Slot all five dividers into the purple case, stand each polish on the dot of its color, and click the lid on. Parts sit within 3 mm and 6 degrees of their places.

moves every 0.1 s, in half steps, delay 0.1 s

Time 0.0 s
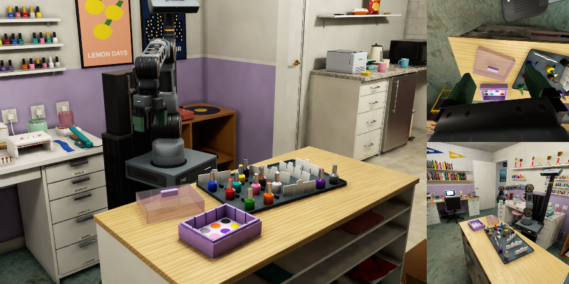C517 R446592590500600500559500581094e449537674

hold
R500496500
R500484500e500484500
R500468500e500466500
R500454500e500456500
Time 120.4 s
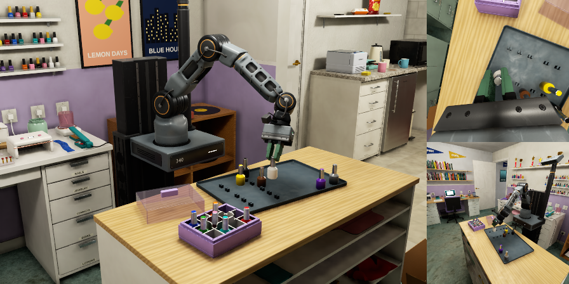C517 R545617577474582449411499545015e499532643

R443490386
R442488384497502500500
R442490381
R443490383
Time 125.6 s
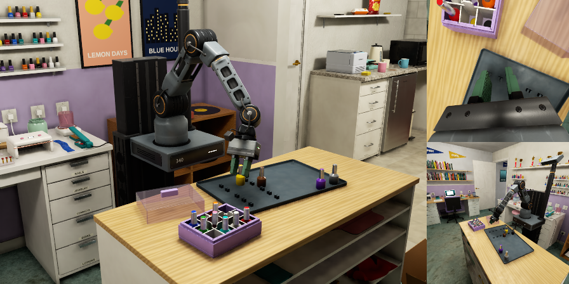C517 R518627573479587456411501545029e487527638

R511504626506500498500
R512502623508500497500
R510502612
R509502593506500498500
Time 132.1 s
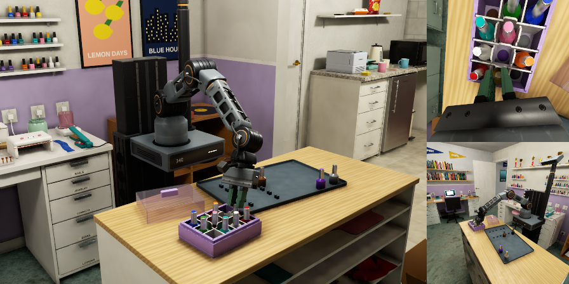C517 R513635529480591462411500546015e487551613

hold
R500500500500502500511
hold
hold
hold
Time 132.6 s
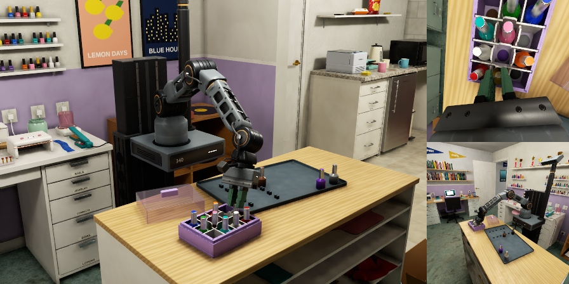C517 R513635529480591462411500546015e488551613

hold
hold
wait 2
R500488500
R500476500
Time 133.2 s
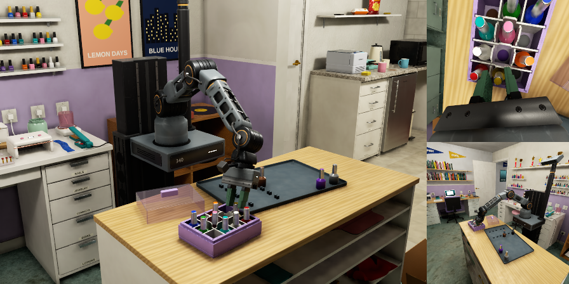C517 R513635529480591462411500546026e488551613

R500466500
R502464503500500500503
R507476520498500501500
R514490539496500501500
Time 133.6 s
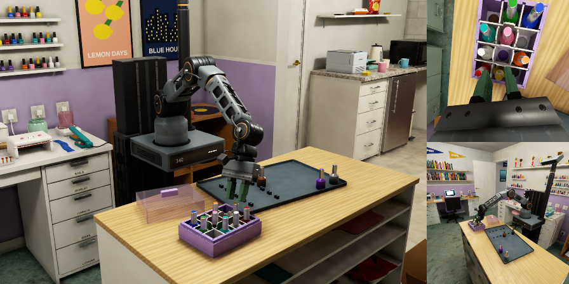C517 R514629529480591462411500546026e487548615

R524498569492498503500
R533498595489498506500
R539498610488500507500
R542498614488500507500
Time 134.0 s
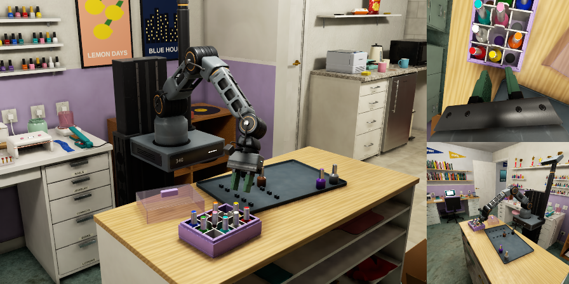C517 R518628543478588457411500545029e489539623

R540498615489500508500
R538498616489500508500
R540498615488500507500
R541500616486500508500
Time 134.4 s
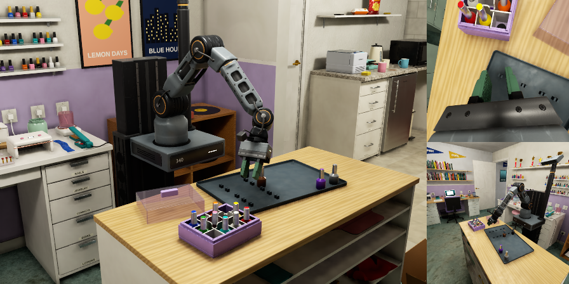C517 R527627568474582448411500545029e494532637

R541500616486500508500
R539498613488500507500
R535498601489500506500
R529498583492500506500
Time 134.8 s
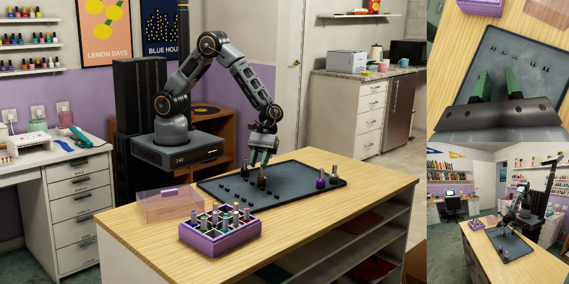C517 R536627592470574440410500545029e499529650

R519500553495500504500
R510502527497500502500
R503502510
hold
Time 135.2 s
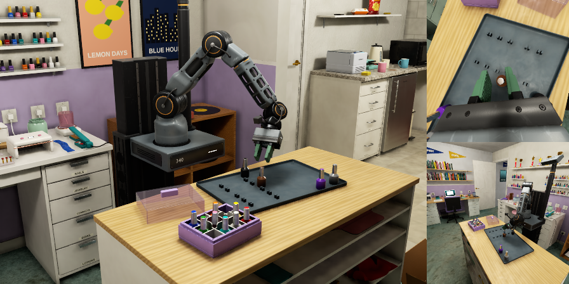C517 R541626605469570436410500544029e503530656

hold
hold
R500506500
R500516500500502500500
R500532500
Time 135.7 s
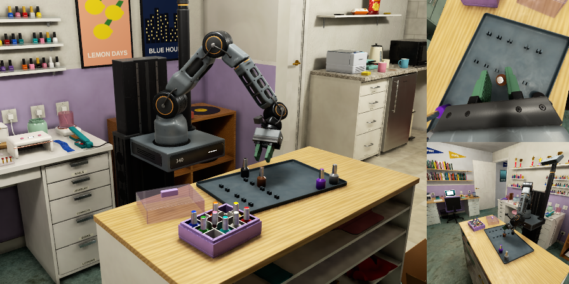C517 R541627606468570436410500544029e503530656

R500540500
R500534500
R500522500
R500510500
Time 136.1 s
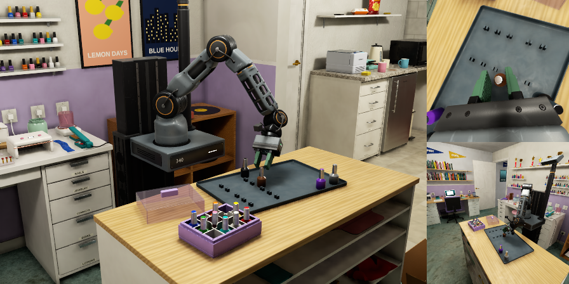C517 R541634605468570436411500545029e507534655

hold
hold
R500500500500500500471
hold
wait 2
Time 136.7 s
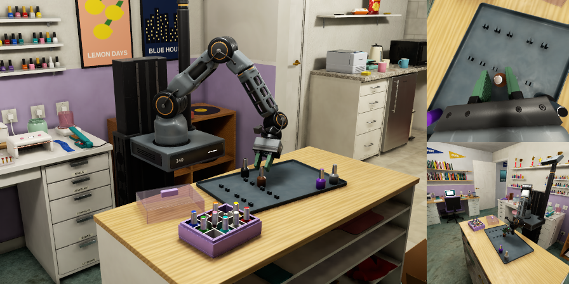C517 R541635605468570436411500545029e508535655

hold
hold
hold
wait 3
R500488500
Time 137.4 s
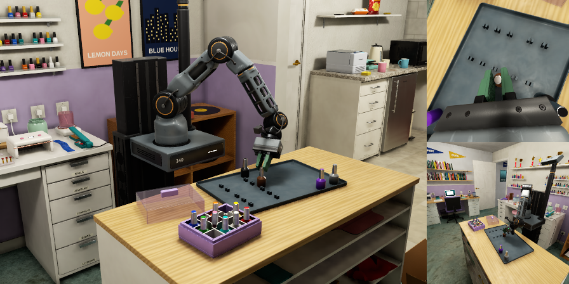C517 R541635605468570436411500545015e508535655

R500472500
R497446500
R496424495
R491428482
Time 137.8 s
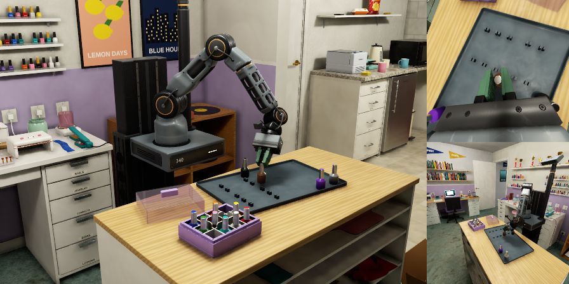C517 R541629606468570436411500545015e504531656

R484446462
R474468432
R464482407
R458490392
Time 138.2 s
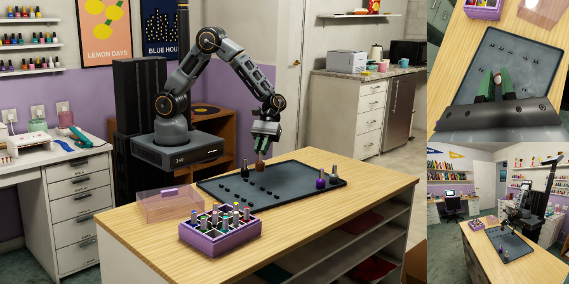C517 R537617597468570436411500545015e496526654

R456490386500500500500
R456490386
R454490384
R454490384
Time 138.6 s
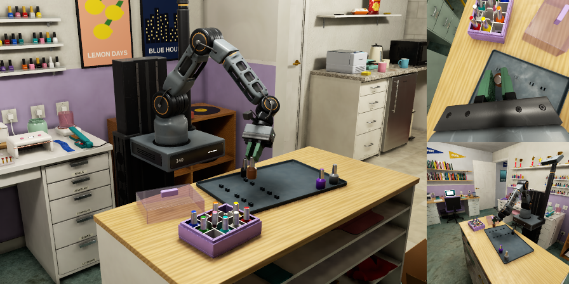C517 R528615573467570437411499545015e492527644

R454490384
R454490384
R454490384
R454490384
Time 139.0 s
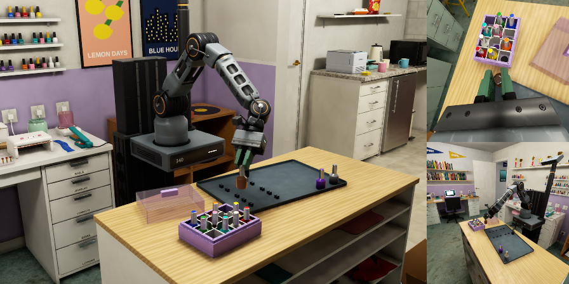C517 R517613549467571437411499545015e488531633

R454490384
R454490384
R454492384
R457496388497502500500
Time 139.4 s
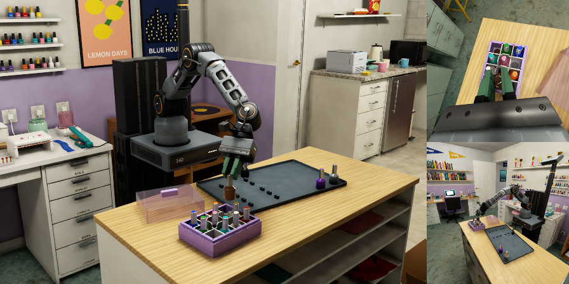C517 R507611524467571437411499546015e485539621

R460502395
R469520421
R478536447
R490534473
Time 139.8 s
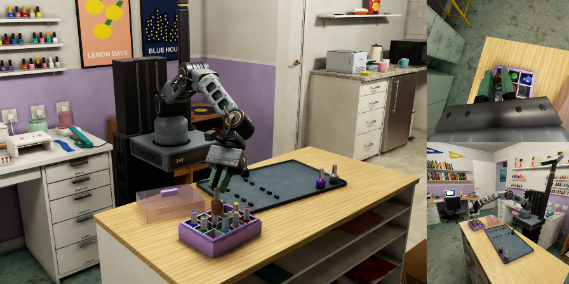C517 R498612502467571437412499547015e483554609

R497524490
hold
hold
hold
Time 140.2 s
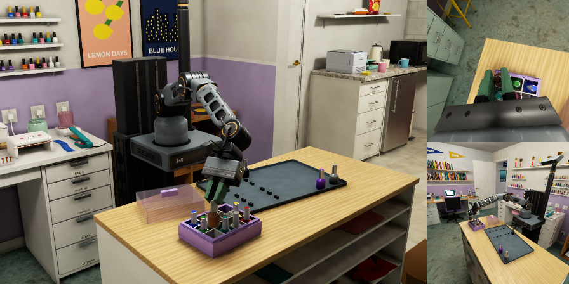C517 R497617499467570437411500546015e482560606

R501508502502500499500
R501514502
R501526502
R501538502
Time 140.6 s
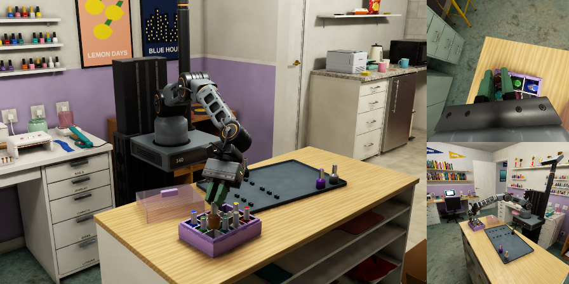C517 R497619499467571437411500546015e482561606

R501544502
R500542500
R498544501
R498540501
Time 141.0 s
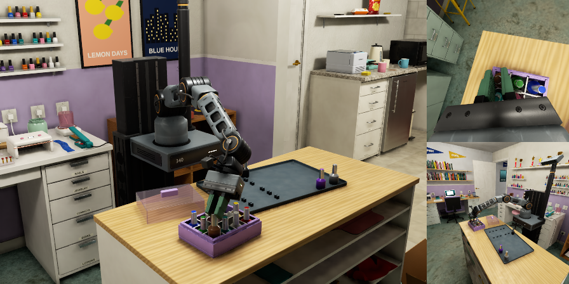C517 R497628499467571437411500546015e483565604

R500530500
R500518500
hold
hold
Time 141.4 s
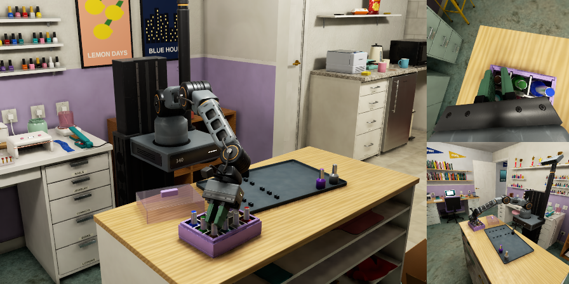C517 R497634499467571437411500546015e484568603

R500502500500500500511
hold
hold
hold
hold
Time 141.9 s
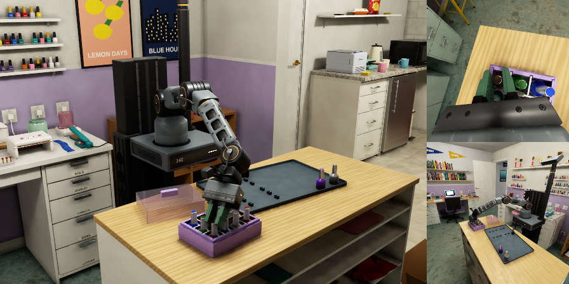C517 R497634499467570437411500546024e484568603

hold
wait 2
R500486500
R501472502
R501460502
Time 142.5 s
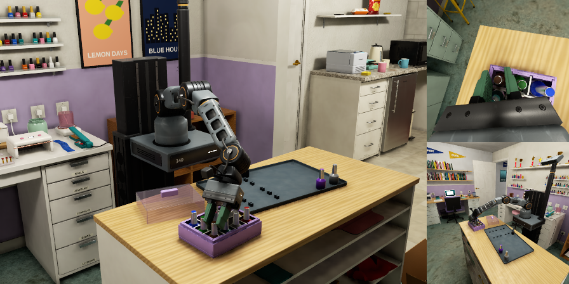C517 R497633499467570437411500546026e483568603

R502460506502500499503
R506474525
R512490550503500498500
R520498585506500498500
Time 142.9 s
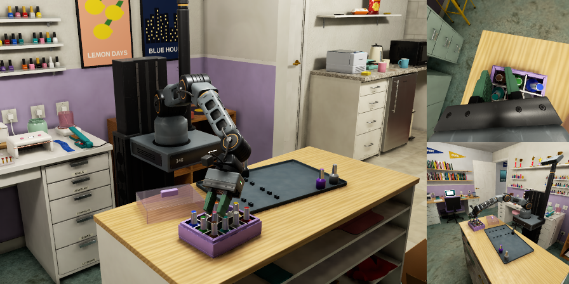C517 R498626502468571437411500546029e483561606

R525502608508500497500
R529502623509498496500
R529502630511500494500
R529502630511500494500
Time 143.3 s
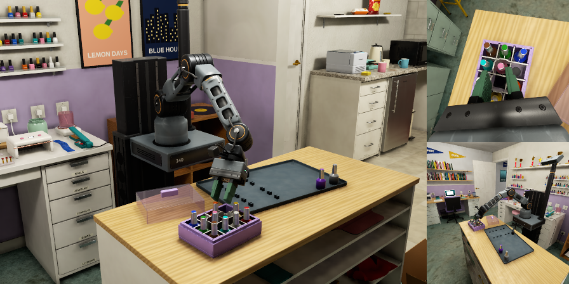C517 R503626523470575440411500545029e485544616

R529504630510500497500
R528504629510500497500
R528504629512500496500
R529504630511500494500
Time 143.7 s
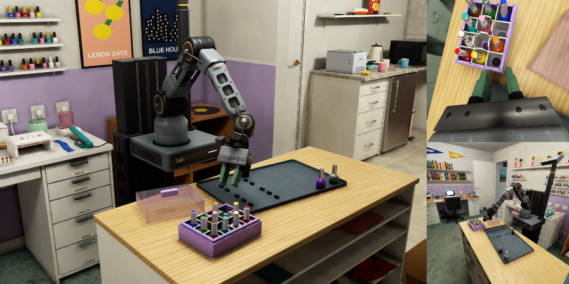C517 R510626551473579445411500545029e486532630

R529504630509500496500
R529502630510500497500
R529502630512500496500
R531504629512500496500
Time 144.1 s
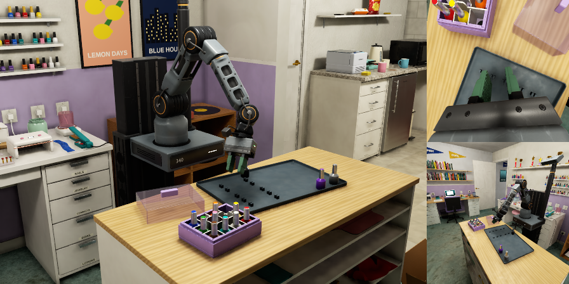C517 R516627579476583451410500545029e486524643

R531504629509500496500
R529504630509500496500
R528502629510500497500
R527502617510500497500
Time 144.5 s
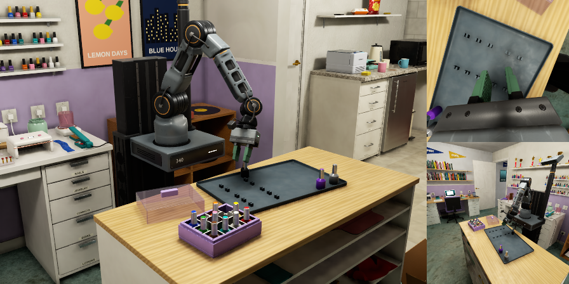C517 R522628607479587456410501544029e486519656

R525502598509500496500
R516504565
R509502533504502499500
R506500511
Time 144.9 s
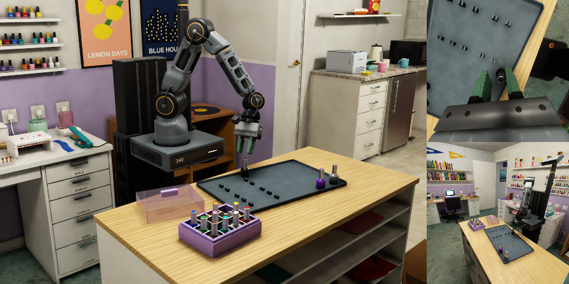C517 R527628628481590460410500544029e486518663

R502500503
hold
hold
R500508500
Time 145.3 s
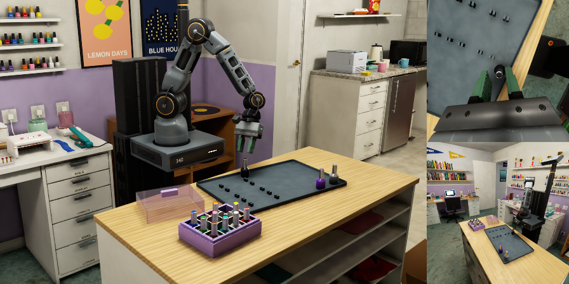C517 R528628629481590462411500545029e486518664

R500518500
R500530500
R500540500
R500534500
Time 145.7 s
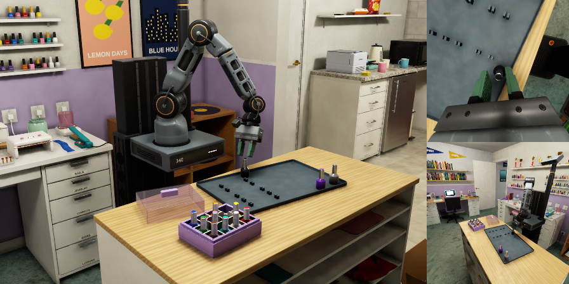C517 R528633629480590462411500545029e489519663

R500522500
R500510500
hold
hold
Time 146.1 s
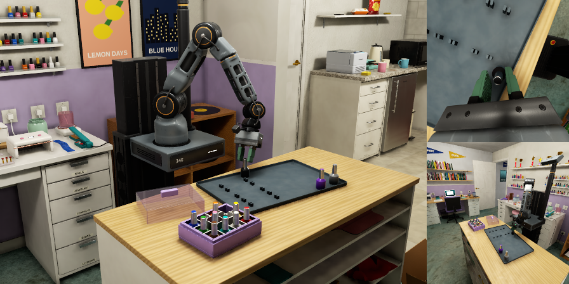C517 R528637629481590462411500545029e493522662

R500500500500500500471
hold
hold
hold
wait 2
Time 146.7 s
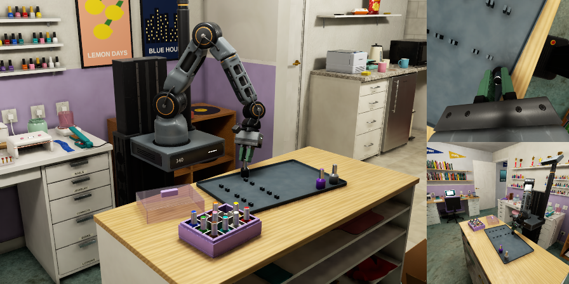C517 R528637629481590462411500545016e493522662

hold
hold
R498488501
R498472501
R499444498
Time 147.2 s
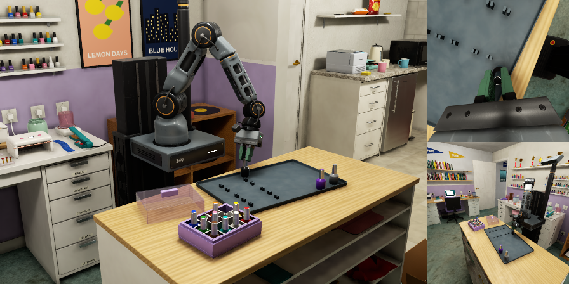C517 R528635630481590462411500545015e492521662

R498424494
R496426481
R492442459
R487468428
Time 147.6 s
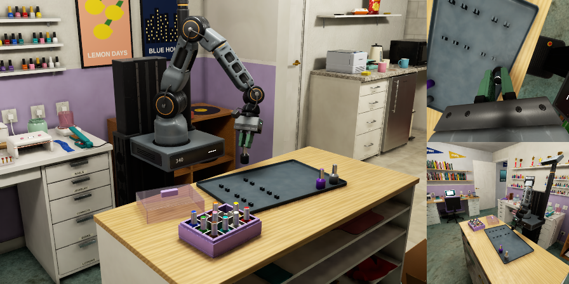C517 R527621627481590462410500545015e481516665

R479490401
R476500386
R474502380
R472500379
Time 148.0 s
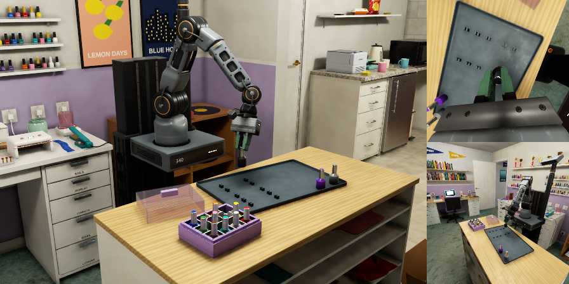C517 R522618605480591462411499545015e479516659

R472500379
R475500379
R474502377
R474502377
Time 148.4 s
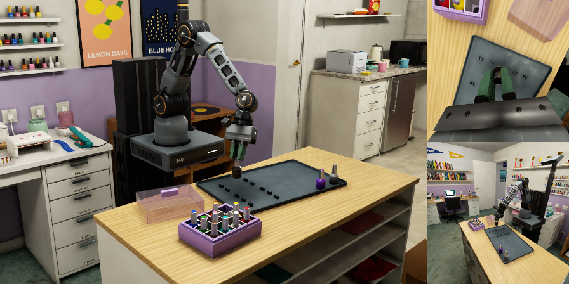C517 R516618579480591463411499545015e480520647

R474502377497502500500
R474500377
R475502382
R477502395
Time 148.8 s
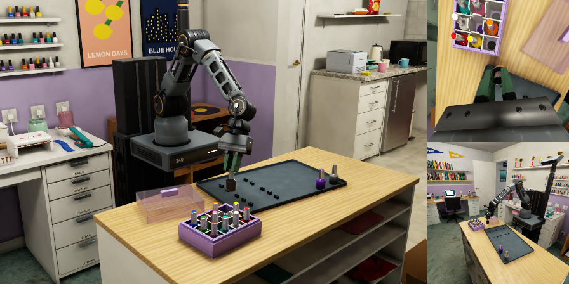C517 R510618553480591462411500546015e481527633

R482502411
R489500441
R493500470500500500500
R500500490
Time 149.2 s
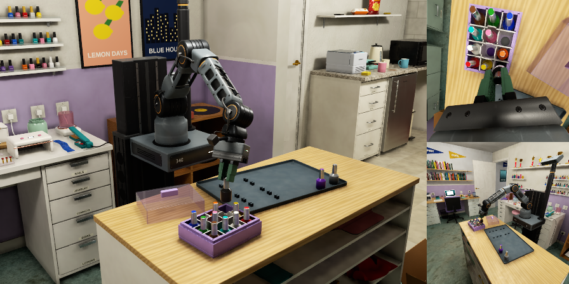C517 R506619537480591462411500546015e481535623

R502502499
hold
hold
R501504502
